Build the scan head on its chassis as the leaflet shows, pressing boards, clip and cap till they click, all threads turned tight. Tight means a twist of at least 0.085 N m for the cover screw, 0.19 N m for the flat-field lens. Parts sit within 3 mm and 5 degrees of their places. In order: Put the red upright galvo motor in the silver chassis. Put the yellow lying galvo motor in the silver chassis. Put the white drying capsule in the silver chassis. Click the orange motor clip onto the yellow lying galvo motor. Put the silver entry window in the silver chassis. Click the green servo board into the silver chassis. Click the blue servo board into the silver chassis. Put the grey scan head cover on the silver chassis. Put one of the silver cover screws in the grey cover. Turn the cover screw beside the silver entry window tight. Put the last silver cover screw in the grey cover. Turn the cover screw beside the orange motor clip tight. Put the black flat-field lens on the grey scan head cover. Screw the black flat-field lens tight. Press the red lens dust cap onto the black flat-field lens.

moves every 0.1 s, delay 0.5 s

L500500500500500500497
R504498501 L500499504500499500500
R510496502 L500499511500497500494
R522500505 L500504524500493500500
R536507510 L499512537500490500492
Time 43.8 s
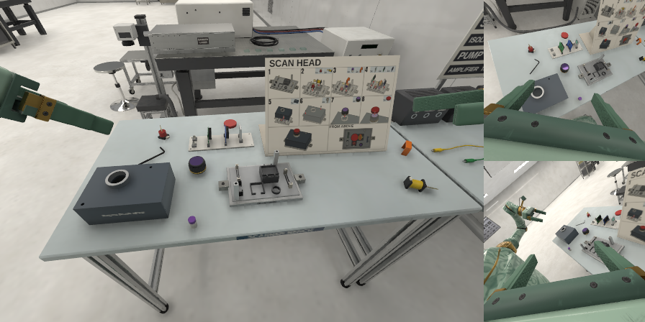C544 R556534308409530528538535585110e633555237 L436545320534575557587497451110e364546263

R545514513 L499518546500486501500
R547518513 L498522548500483501493
R547521512 L498524548501482501500
R546523512 L497525546501481501493
R545525512 L497525544501481500500
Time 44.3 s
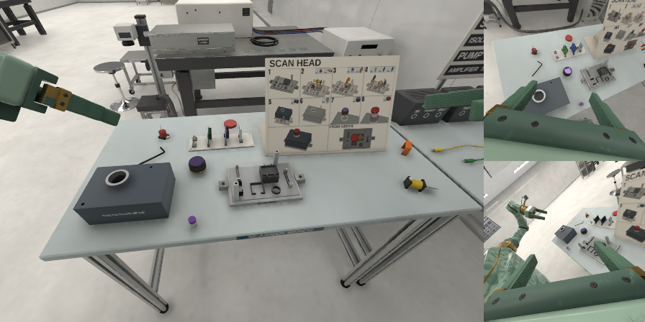C544 R566535311409530528538535585110e634554235 L436547330529575559591497459093e368549270

R544528512 L496525543501481500493
R541531511 L496525541501481501500
R538534510 L496526539501481501497
R531535508 L495527538500481501500
R523534506 L495528538500481500500
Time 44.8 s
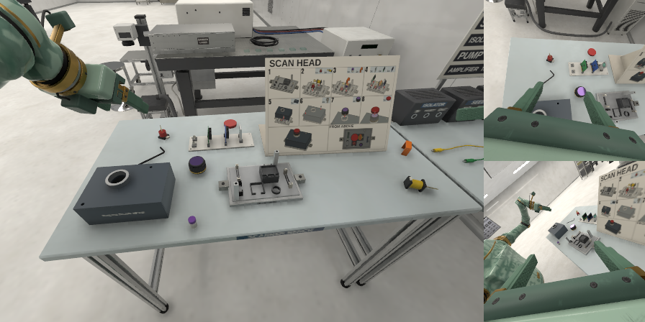C544 R591546318409529529538535586110e634555235 L434560356507576565600498491079e379556285

R514529504 L494530538501481500500
R507523502 L494533537501481501500
R503516500 L493535536501481501500
R501510500 L492537534501482500500
R500505500 L491537529501485500500
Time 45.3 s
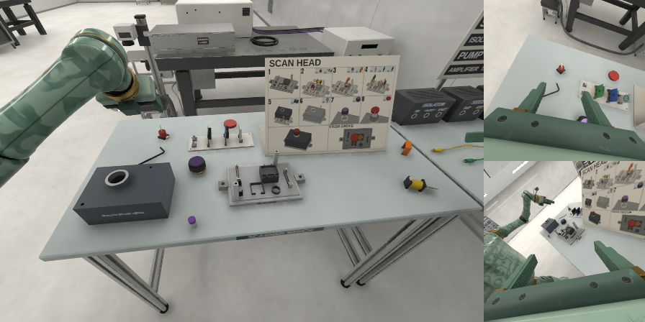C544 R610563323409529529538535586110e631560242 L432575377484577562597499526069e394562295

L491534522501488500500
L493528515501491501500
L494521510501493501500
L496514506501496500500
R500499499 L497508503
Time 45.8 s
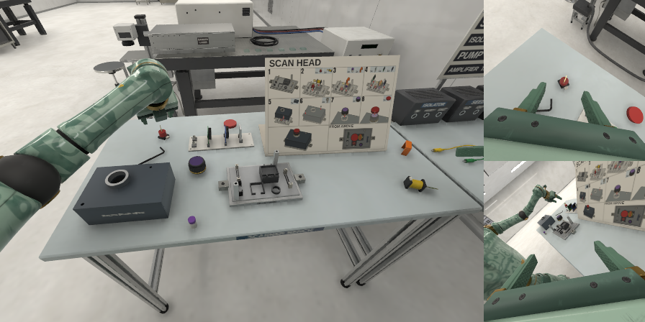C544 R612571324409530528538535585110e630562243 L428594396464577553583500556069e413565304

L498504501500499500500
hold
hold
hold
hold
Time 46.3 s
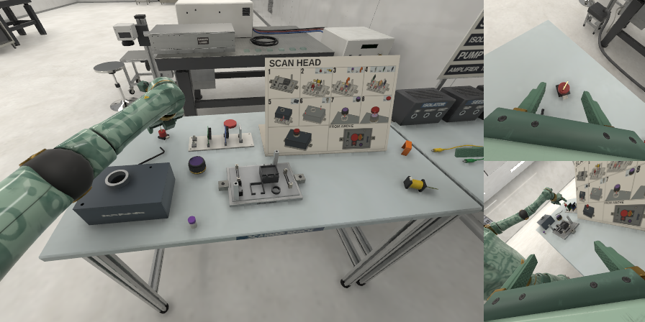C544 R612571324409530528538535585110e630562243 L426605401458577549576500565069e422565306

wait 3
L499499499
hold
hold
L500500500500500500496
L499502501500502500500
L499505502500504500489
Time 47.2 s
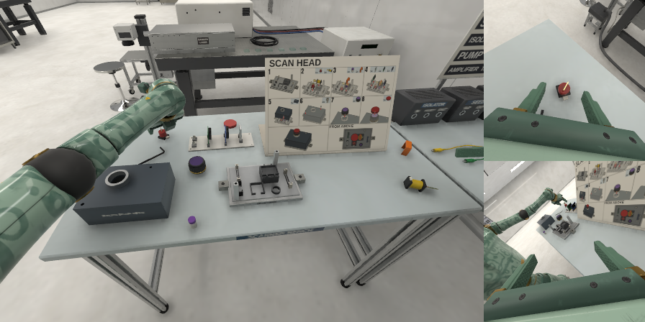C544 R612571324409530528538535585110e630562243 L425605401458577549576500565069e423565306

L496510504500504500500
L494514507500504500500
L495514507
L497511505
L498506503
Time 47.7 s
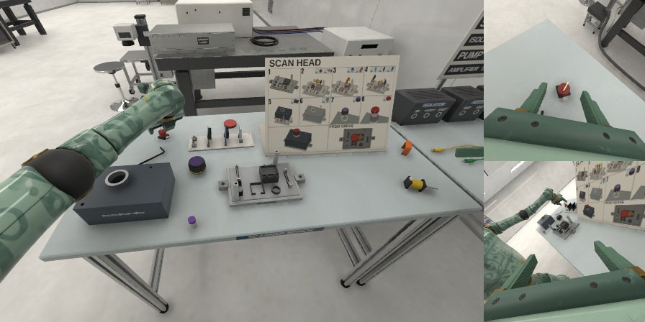C544 R612571324409530528538535585110e630562243 L425606402459577550578500563054e422565306

L498502501
L499501500
hold
hold
hold
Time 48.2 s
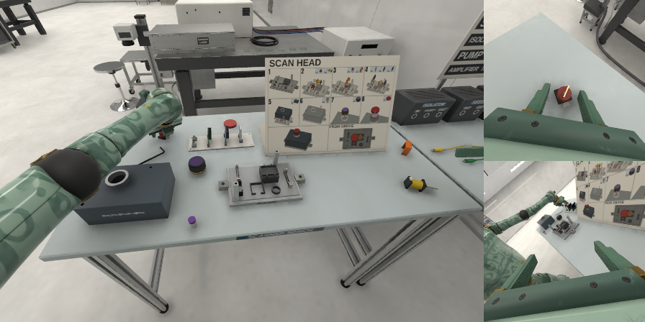C544 R612571324409530528538535585110e630562243 L423613405461577551580501560054e425565307

L500499500
hold
hold
hold
L500499499500500500460
L500499499500500500460
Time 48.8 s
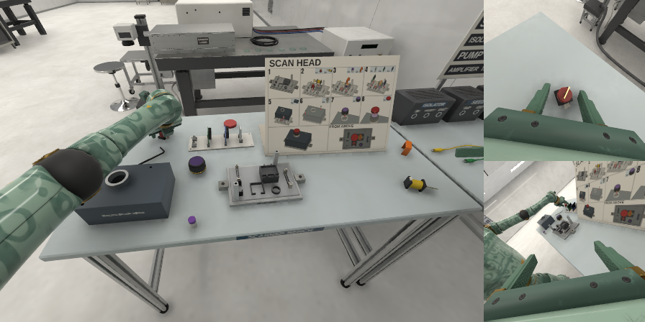C544 R612571324409530528538535585110e630562243 L423613405461577551580500560054e426565307

L500500500500500500460
L500500500500500500490
L500496500500500500490
L499488499500500500490
L499477499
L500469499
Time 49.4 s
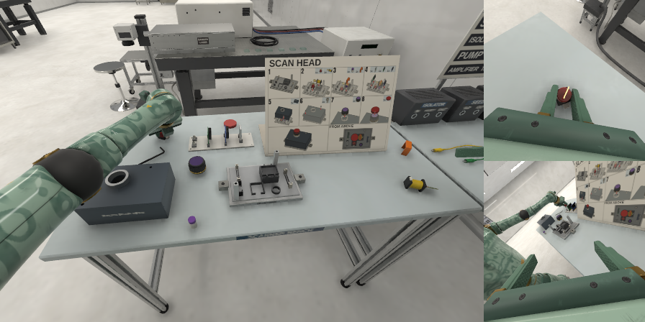C544 R612571324409530528538535585110e630562243 L423613405461577551580500560025e426565307

L500468499
L500474500
L500482500
L500489499
L500494499
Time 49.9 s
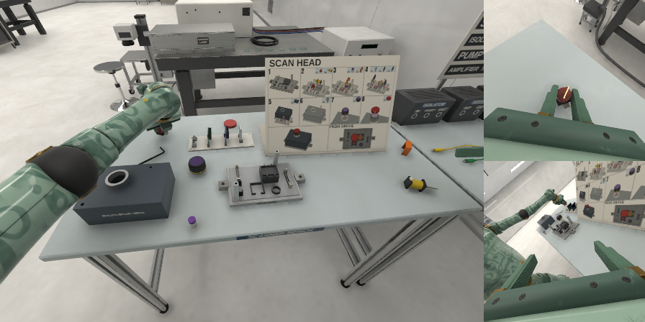C544 R612571324409530528538535585110e631562243 L423605405461577551580500560025e423563307

L499497500
hold
hold
hold
L505496495501501500500
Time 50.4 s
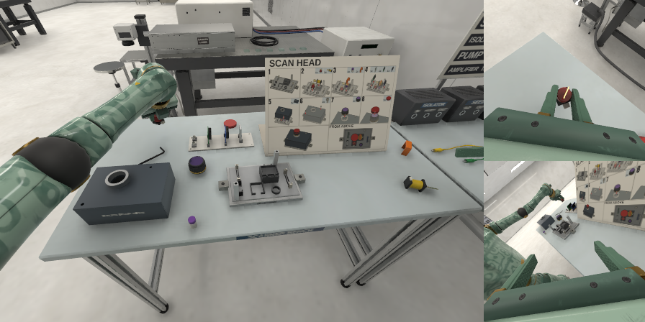C544 R612571324409530528538535585110e630562243 L423597405461577551580501560025e422560308

L512492490501503500500
L523491481500507500500
L534493474499510500500
L540495469499512500500
L543497467499514500500e487513492
L544498467499515499500
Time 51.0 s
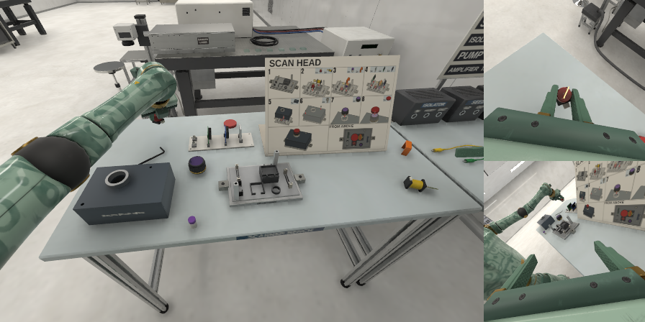C544 R612571324409530528538535585110e630562243 L424595404462576552581500559025e420561307

L544499467499516499500
L544499466499517500500
L544500466500517500500
L544500466500517500500
L545500466499518500500
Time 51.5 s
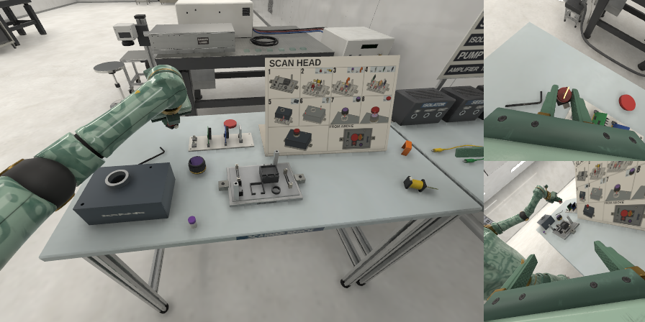C544 R612571324409530528538535585110e630562243 L444592389474576559591500541025e412569302

L545502466499518500500
L545502466499518500500
L545502465500517500500
L544503465500516499500
L543505466500515499500
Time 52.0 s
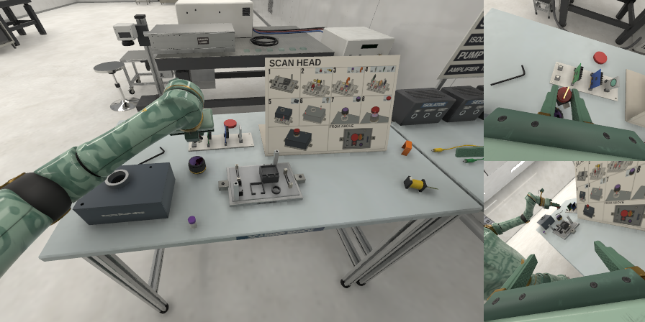C544 R612571324409530528538535585110e631562243 L467592372493576565599500511025e412573300

L541506467499515500500
L537507471499512500500
L530508476500509500500
L522509482500507500500
L514509488500505499500
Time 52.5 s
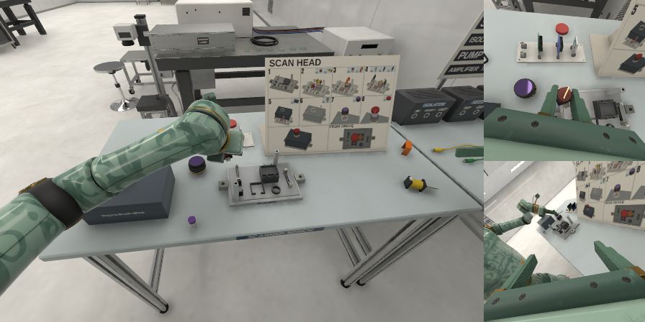C544 R612571324409530528538535585110e630562243 L491593354513576563598500480025e419577301

L507508493
L503505497500501500500
L501502499500501500500
hold
hold
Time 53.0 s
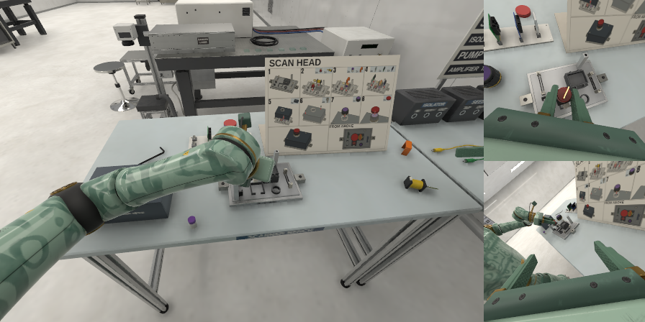C544 R612571324409530528538535585110e630562243 L507598341524577560593500462025e426581300

hold
hold
L499505501
L499511502
L499515501e498510493
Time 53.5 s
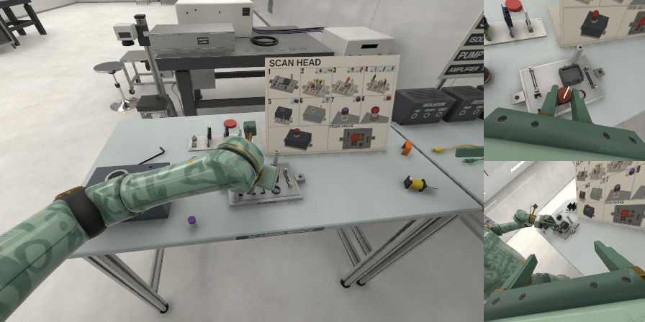C544 R612571324409530528538535585110e630562243 L509600340526577559592500460025e426581300

L499515499500501500500
L499511499
L500508500
L500506500
L500504499
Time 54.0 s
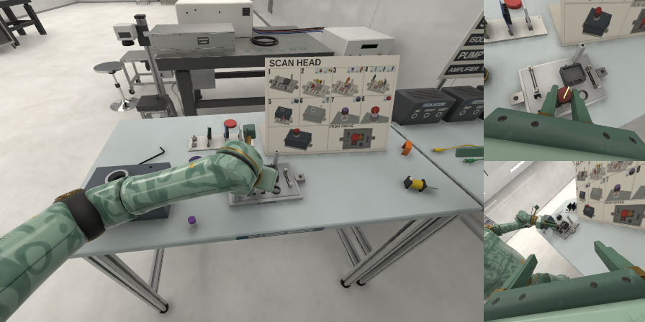C544 R612571324409530528538535585110e630562243 L508605341525577559592500460025e425584298

L499502499
hold
hold
L499502499500500500510
hold
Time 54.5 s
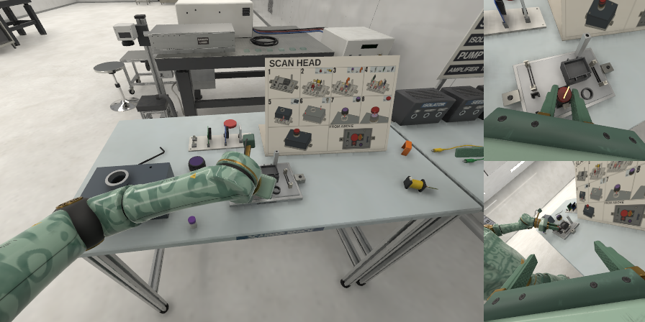C544 R612571324409530528538535585110e630562243 L508609341526576559592500460025e425586297

L500500500
hold
hold
hold
L500492500
L500482500500500500503
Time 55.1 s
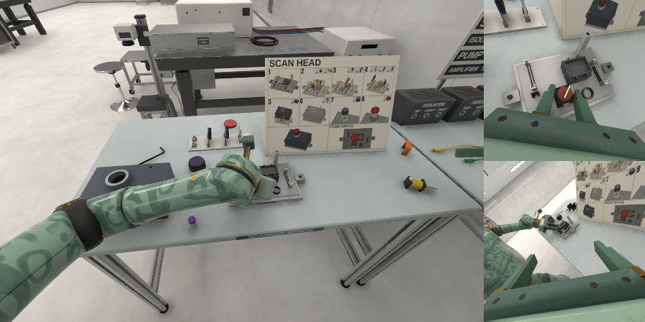C544 R612571324409530528538535585110e630562243 L508610341526576559592500460035e424586297

L499469499500499500500
L497458500500498500512
L492452501501496500500
L484450502501494500512
L474453503502492499500
L465457504502491499512
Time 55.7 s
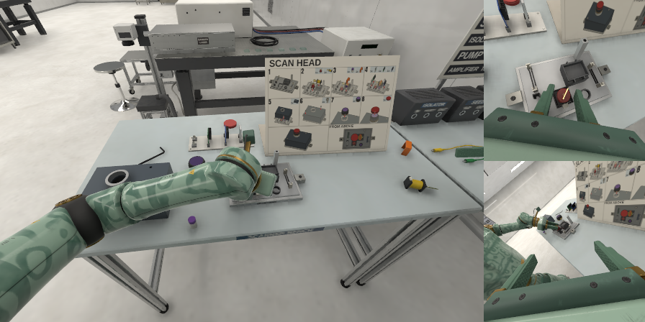C544 R612571324409530528538535585110e630562243 L508602341526576559592500460038e425583299

L458462505502491500500e475474504
L455466505502491500512e470475500
L452471505502490500500e466476496
L449474505502489500512e464477493
L447477506502489500500e463480489
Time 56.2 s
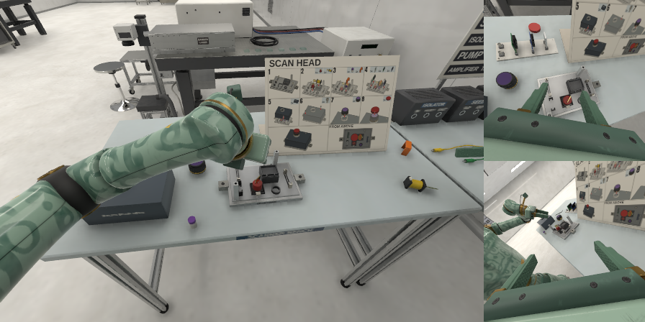C544 R612571324409530528538535585110e630562243 L498578342520574564596500471074e421569305

L447479506502489500512e464483486
L446480506502489500500e465486483
L446482505502489501500e466490481
L445484505502490501500
L445485505502490500500
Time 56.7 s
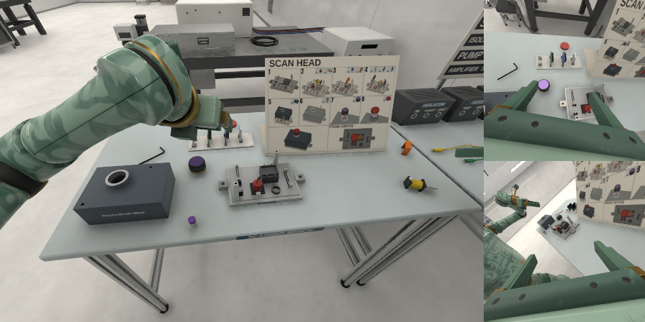C544 R612571324409530528538535585110e630562243 L472562345508571570599500488098e403557302

L445487505502490500500
L445488505503490501500
L445488505503491501500
L447489504502491501500e480502476
L452492504501492501500
